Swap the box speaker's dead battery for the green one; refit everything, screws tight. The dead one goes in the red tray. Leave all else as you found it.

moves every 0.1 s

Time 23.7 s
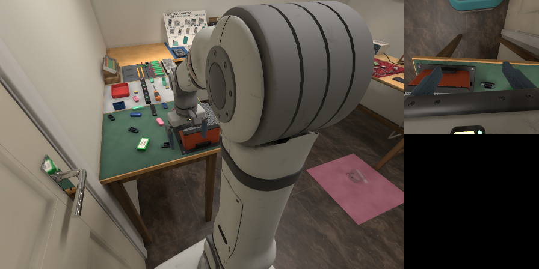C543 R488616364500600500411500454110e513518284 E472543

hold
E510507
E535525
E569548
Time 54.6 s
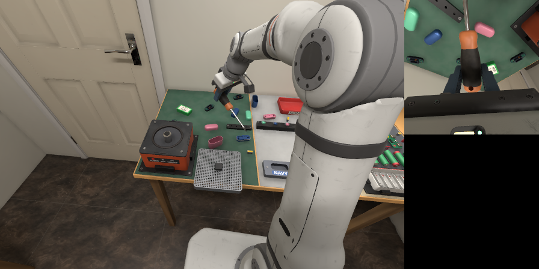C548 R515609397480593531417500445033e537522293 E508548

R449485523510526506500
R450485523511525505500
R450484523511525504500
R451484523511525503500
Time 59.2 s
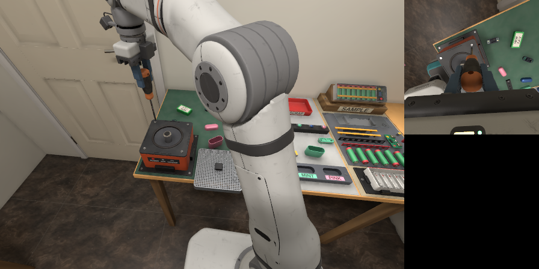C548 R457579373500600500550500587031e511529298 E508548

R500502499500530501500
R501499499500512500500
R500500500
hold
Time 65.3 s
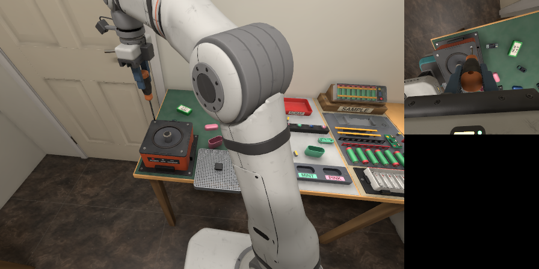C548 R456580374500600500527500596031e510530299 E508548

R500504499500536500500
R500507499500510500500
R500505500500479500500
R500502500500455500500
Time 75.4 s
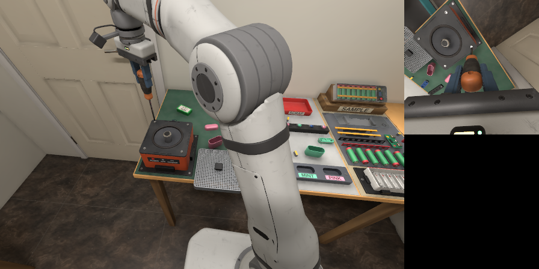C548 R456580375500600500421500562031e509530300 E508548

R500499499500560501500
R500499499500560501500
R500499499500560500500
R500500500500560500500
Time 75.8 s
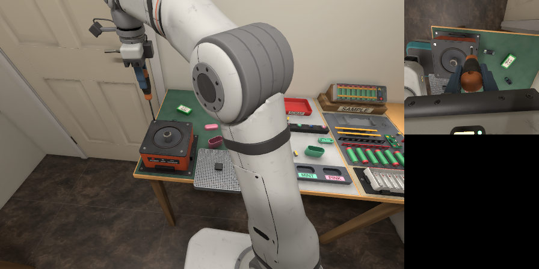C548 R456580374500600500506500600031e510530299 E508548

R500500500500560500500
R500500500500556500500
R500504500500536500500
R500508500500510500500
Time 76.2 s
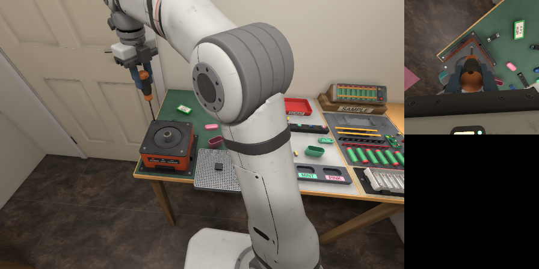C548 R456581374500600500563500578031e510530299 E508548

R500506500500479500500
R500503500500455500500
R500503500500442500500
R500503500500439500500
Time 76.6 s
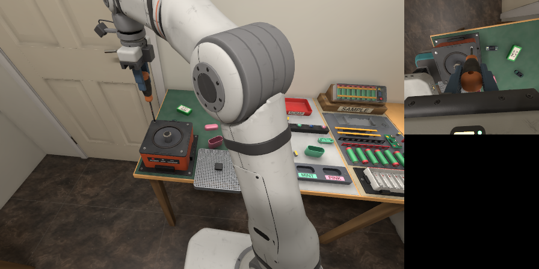C548 R456582374500600500507500600031e510530299 E508548

R500503501500439500500
R500503501500439500500
R500503501501439500500
R499503501501439500500
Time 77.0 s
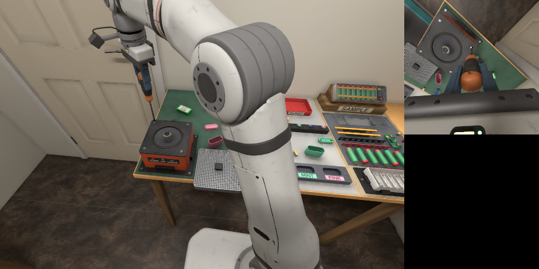C548 R456582374500600500437500578031e510530299 E508548

R499503501501439500500
R499503501501439500500
R499502501501439500500
R499502501500439500500
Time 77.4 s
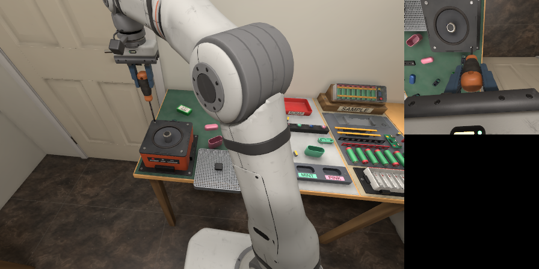C548 R456582374500600500400500503031e510530300 E508548

R499502502500439500500
R499503501501439500500
R499503501501439501500
R499502501501439501500
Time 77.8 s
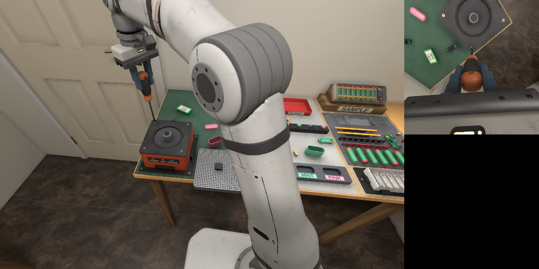C548 R456582375500600500432500427031e509530300 E508548

R499503501500439500500
R499503500500439500500
R499503500500439501500
R499502500500439501500
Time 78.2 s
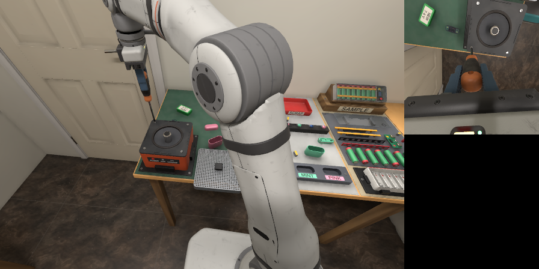C548 R456582375500600500511500401031e509530300 E508548

R499503500500439500500
R499503500500443500500
R499503500500463501500
R499503501500485501500
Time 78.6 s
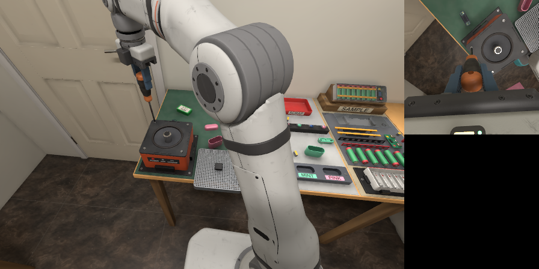C548 R456582374500600500574500433031e509530299 E508548

hold
hold
R499498500
R499494500500503501500
R499494500500523501500
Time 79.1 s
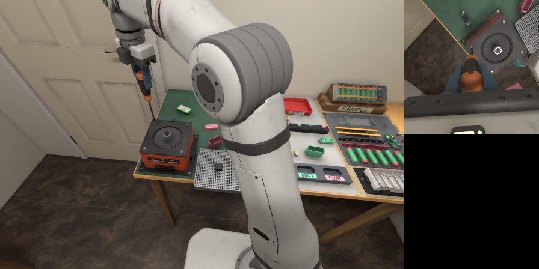C548 R455581374500600500575500434031e510530299 E508548

R500496500500545500500
R500499500500557500500
R500500500500559500500
R501500500500560500500
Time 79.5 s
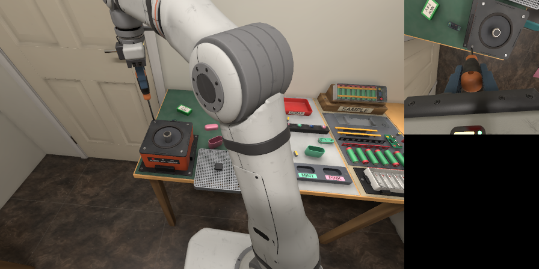C548 R455580374500600501512501401031e510530299 E508548

R501500501499560500500
R500500500499560500500
R500499500500560500500
R500499500500559500500
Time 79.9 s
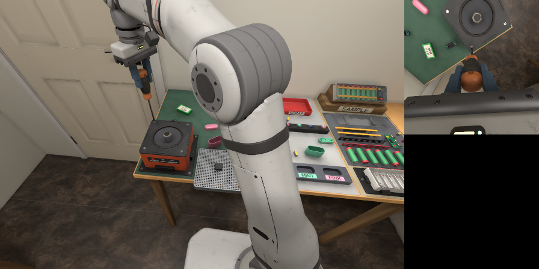C548 R456580375500600500433500426031e509530300 E508548

R500499500500559500500
R501500500500560500500
R500500499500560500500
R500500499500560500500
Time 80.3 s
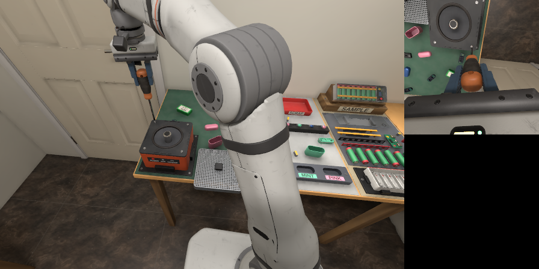C548 R456580375500600500400500491031e509530300 E508548

R500500500500560500500
R500500500500560500500
R501499500500560500500
R501499499500560500500
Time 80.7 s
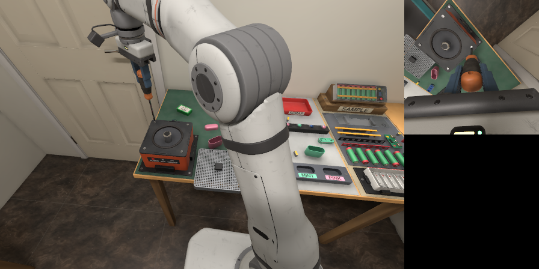C548 R456580375500600500436500577031e509530300 E508548

R500499499501560500500
R500500500501560500500
R500500500500559500500
R500500500500559501500
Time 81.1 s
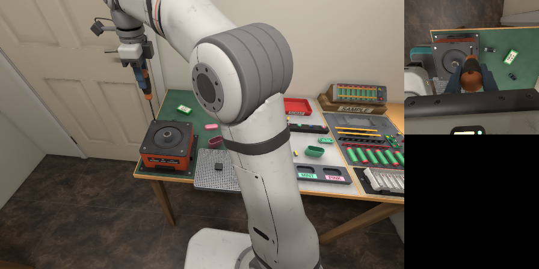C548 R456580375500600500516500599031e510530300 E508548

R500500499500556500500
R500503499500537500500
R500507500500511500500
R500506500500479500500
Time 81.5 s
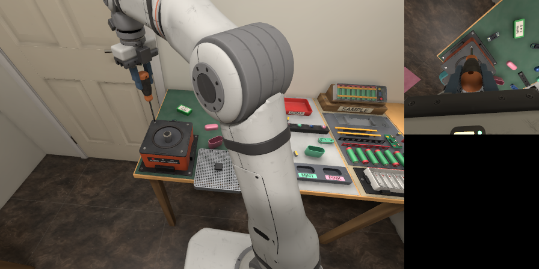C548 R456581374500600500564500577031e510530299 E508548

R500503500500454500500
R500503501500442500500
R500503501500439500500
R500503501500439500500
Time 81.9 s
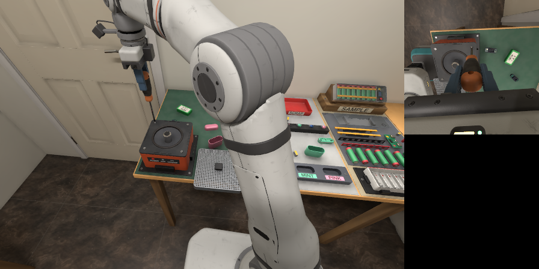C548 R456582374500600500496500600031e510530300 E508548

R500503501501439500500
R500503501501439500500
R499503501501439500500
R499503501501439500500
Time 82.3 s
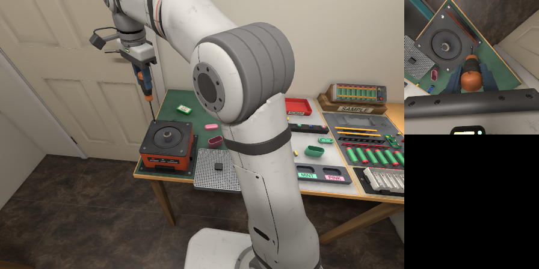C548 R456582374500600500422500562031e510530300 E508548

R499503501501439500500
R499503501500439500500
R499502502500439500500
R499503501500439500500
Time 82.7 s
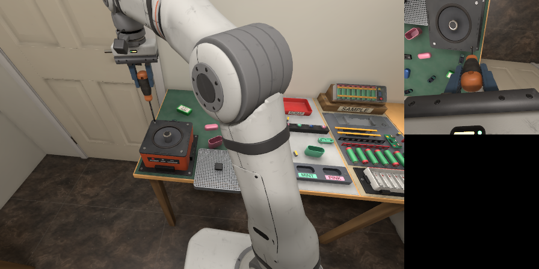C548 R456581375500600500400500492031e509530300 E508548

R499503501501439500500
R499503500501439500500
R499503501500439500500
R499503501500439501500
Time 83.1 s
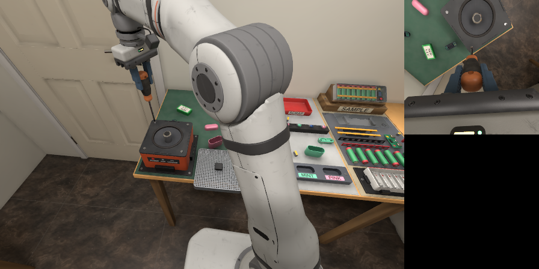C548 R456581374501600500440500420031e509530300 E508548

R499503501500439501500
R499503500500439500500
R499503500500439500500
R499503500500439500500
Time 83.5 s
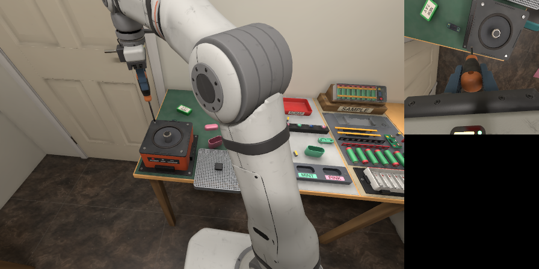C548 R456581375501600500522500402031e509530300 E508548

R500503500500443501500
R499503500500463500500
R499503500500485500500
hold
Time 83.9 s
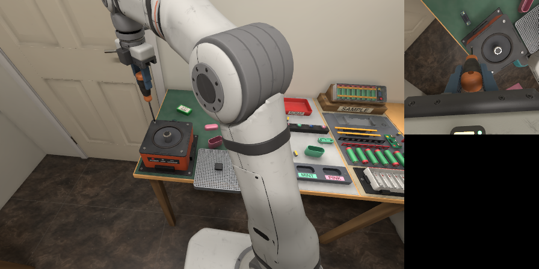C548 R456581374501600501576500435031e509530299 E508548

hold
R500498501
R500494501500503501500
R500494500500523501500
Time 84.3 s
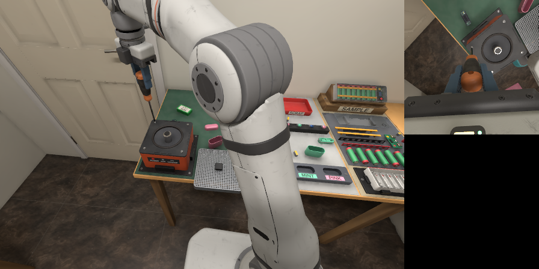C548 R456581374500600500575500434031e510530299 E508548

R500496499500545500500
R499499500500557500500
R500500501500559500500
R501499500500560500500
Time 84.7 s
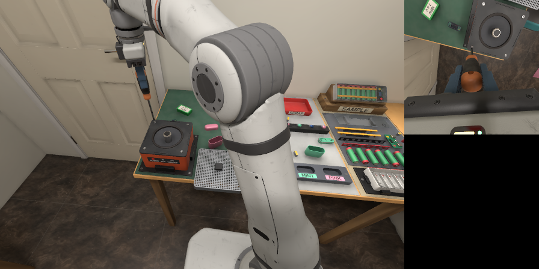C548 R455580374500600501523501403031e510530299 E508548

R500499500499560500500
R500500500499560500500
R500500500500560500500
R500500500500560500500
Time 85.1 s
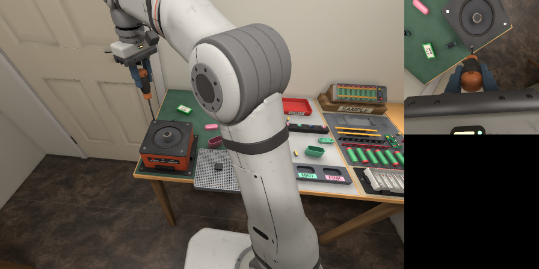C548 R456580375500600500433500426031e509530300 E508548

R500499500500559500500
R501500500500559500500
R501500500500560500500
R500499499500560500500
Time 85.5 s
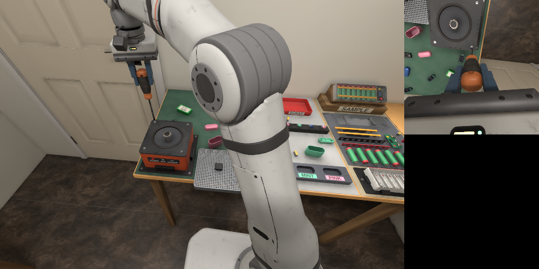C548 R456580375500600500400500491031e509530300 E508548

R500499500500560500500
R500500500500560500500
R500500500501560500500
R500500499501560500500
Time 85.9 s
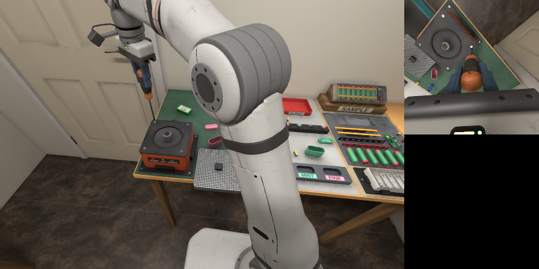C548 R456580375500600500428500570031e509530300 E508548

R500499499500560501500
R500499499500560501500
R500500500500560500500
R500500499500560500500
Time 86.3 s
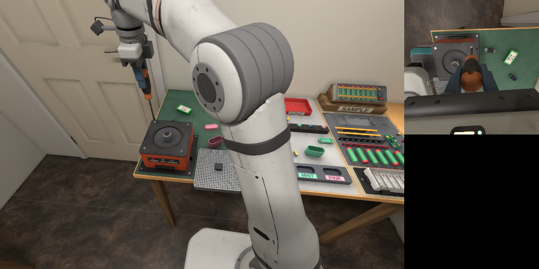C548 R456580374500600500517500599031e510530299 E508548

R500500500500556500500
R501504500500536500500
R500507500500510500500
R500506500500479500500
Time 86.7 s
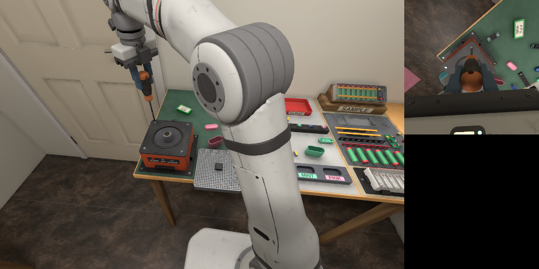C548 R456581374500600500564500577031e510530299 E508548

R500502500500454500500
R500502501500442500500
R500502501500439500500
R500502501500439500500
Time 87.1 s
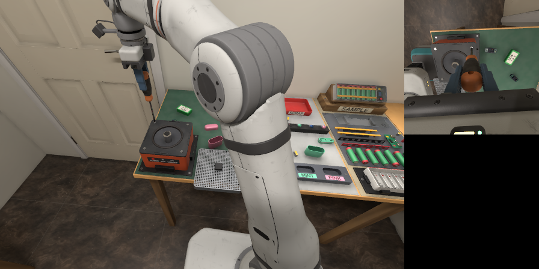C548 R456581375500600500496500600031e510530300 E508548

R500502501501439500500
R500502501501439500500
R500502501501439500500
R499502501501439500500
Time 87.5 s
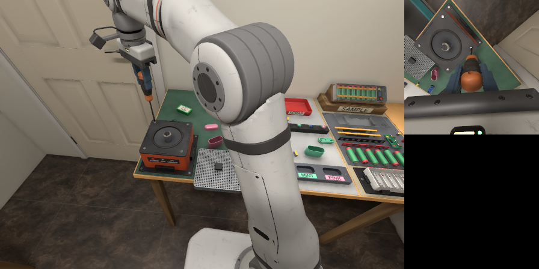C548 R456581375500600500429500570031e510530300 E508548

R499502501501439500500
R499502501501439500500
R499502501501439500500
R499502501501439500500
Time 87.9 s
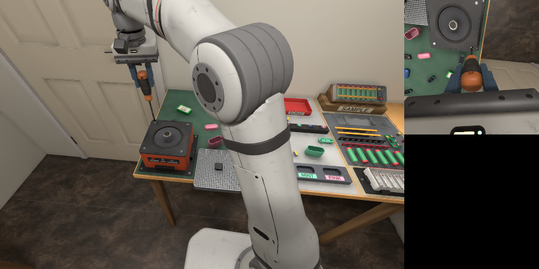C548 R456581374500600500402500482031e510530300 E508548

R499502501501439500500
R499502501500439500500
R499502501500439500500
R499502501500439500500
